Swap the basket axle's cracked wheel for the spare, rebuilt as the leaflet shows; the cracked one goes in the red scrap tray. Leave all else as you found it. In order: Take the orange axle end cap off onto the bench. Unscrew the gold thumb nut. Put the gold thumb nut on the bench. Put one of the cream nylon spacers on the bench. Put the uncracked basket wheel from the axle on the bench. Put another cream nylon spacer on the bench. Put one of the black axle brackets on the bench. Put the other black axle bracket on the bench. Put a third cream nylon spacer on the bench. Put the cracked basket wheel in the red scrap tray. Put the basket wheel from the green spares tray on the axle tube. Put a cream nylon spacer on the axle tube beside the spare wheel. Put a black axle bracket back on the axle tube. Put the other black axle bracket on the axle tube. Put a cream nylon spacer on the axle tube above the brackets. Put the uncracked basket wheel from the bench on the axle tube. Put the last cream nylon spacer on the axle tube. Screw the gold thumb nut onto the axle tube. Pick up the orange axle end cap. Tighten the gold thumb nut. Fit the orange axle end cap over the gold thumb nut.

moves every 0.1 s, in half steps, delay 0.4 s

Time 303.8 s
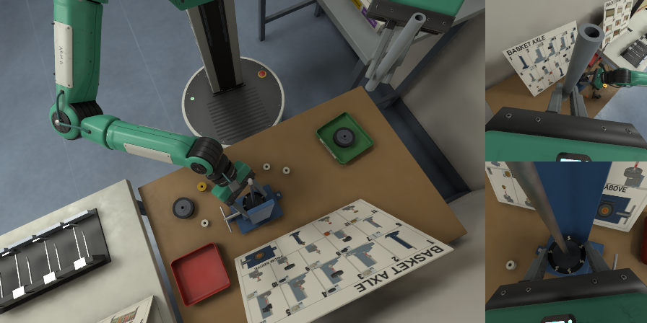C572 R496687281555571456437500422065e378652336 L548600318470564430408500539014e623600418

R499412502
R499398502e503462469
R499394502e505458468
R500396500e507458469
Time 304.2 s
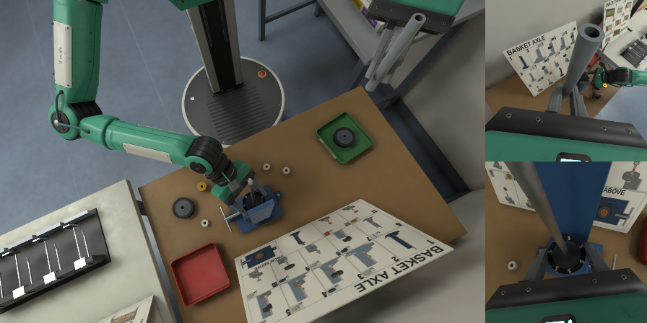C572 R496683281555571456437500422065e378650334 L548600318470564430408500539014e623600418

R500396500e511460470
R499396502e513460469
R499396502e515458469
R499398502500502500500e517456470
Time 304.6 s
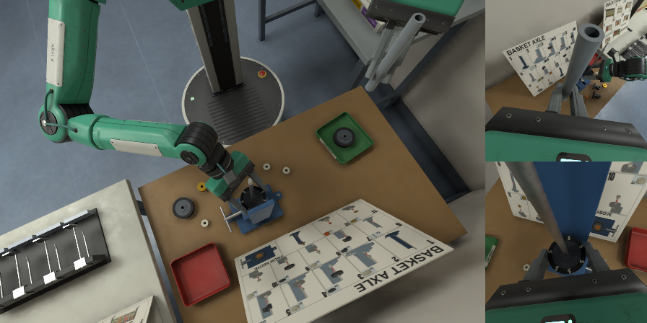C572 R496662281555571456437500422065e378642328 L548600318470564430408500539014e623600418

R499396502
R499396502
R499398502
R500396500
